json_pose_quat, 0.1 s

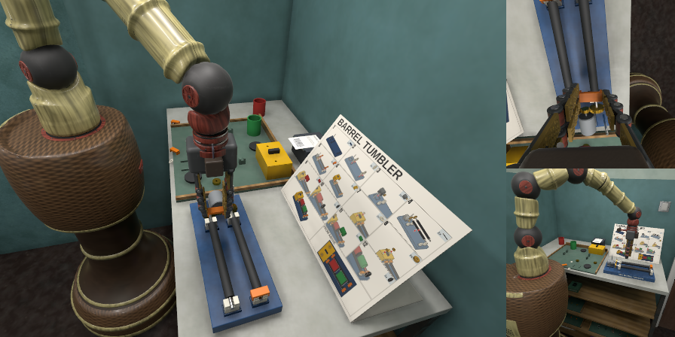R 458 -430 154, 0 0 -100, -100 -4 0, 36. Base. Camera 448 -859 604, 17 77 -62, 98 -18 4
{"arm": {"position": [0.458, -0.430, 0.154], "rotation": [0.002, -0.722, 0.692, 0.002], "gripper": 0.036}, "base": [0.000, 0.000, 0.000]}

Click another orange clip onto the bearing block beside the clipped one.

{"arm": {"position": [0.463, -0.488, 0.154], "rotation": [-0.003, -0.731, 0.682, -0.002], "gripper": 0.026}}
